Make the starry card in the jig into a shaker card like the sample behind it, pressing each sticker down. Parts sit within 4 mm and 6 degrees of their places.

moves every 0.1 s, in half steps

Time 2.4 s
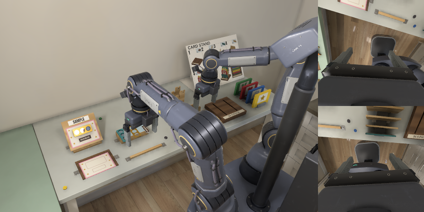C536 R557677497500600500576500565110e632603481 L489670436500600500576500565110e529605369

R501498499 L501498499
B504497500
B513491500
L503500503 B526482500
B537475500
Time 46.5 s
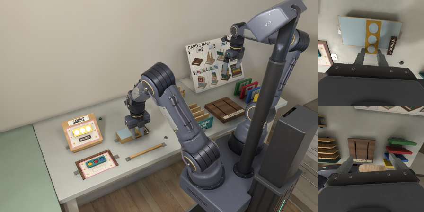C536 R606677582500600500576500565110e644604515 L480724497500600500586500551035e503612444

L500486497
L497476497500504500500
L485472487500516500500
L472472475500528500500
L461478468500534500500
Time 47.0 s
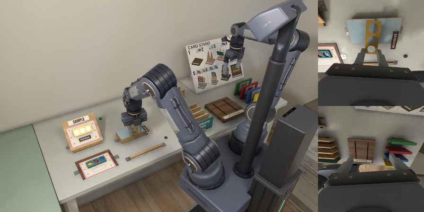C536 R606677582500600500576500565110e644604515 L476718493500600500593500538035e504611439

L457486464500536500500
L455492463500536500500
L455496463500536500500
L457498464500534500500
L455498463500536500500
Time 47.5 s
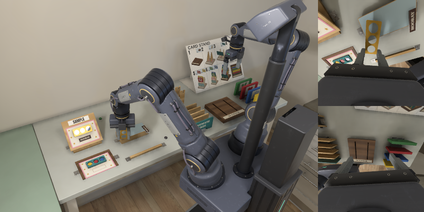C536 R606677582500600500576500565110e644604515 L464716484500600500600500505035e502612433

L455498463500536500500
L454498461501536501500
L455498463500536503500
L457498464499536501500
L457500464500534500500
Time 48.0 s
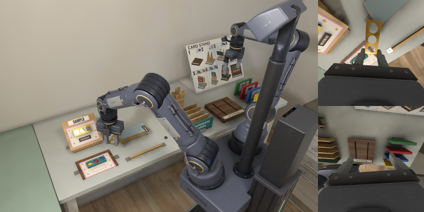C536 R606677582500600500576500565110e644604515 L451716474500600500596500471035e499614429

L455500463500536500500
L455500463500536500500
L457498464500536500500
L457500464500536500500
L457500464499536501500
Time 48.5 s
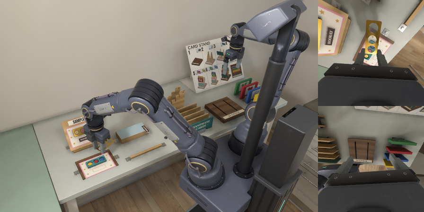C536 R606677582500600500576500565110e644604515 L438717464500600500580500440035e494617426

L457502464501534501500
L457506464501534501500
L458514465500536500500
L464522471500534500500
L481524483499526501500
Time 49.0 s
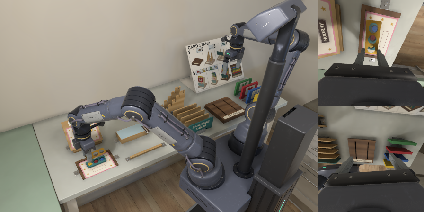C536 R606677582500600500576500565110e644604515 L427721455500600500557500418035e488622423

L494524492499518501500
L501512499501510501500
hold
L501498499500500500500
hold
